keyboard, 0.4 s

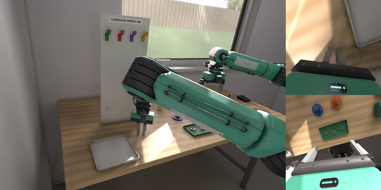R 381 324 869, 0 100 0, 94 0 33, 110. L 34 527 767, 1 100 0, -99 1 17, 18. Camera 1326, 3 38 92, 100 -8 0

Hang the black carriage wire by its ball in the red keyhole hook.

L> d7 w5 e1
